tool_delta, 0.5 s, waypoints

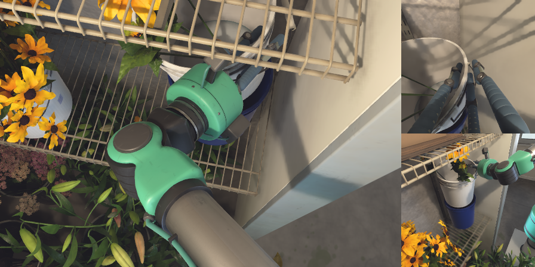R 114 543 355, 63 22 75, 64 -69 -34, 30. Camera 1065, 1 94 34, 100 -1 0

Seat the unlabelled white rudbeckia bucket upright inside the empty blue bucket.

R396412565512488506470
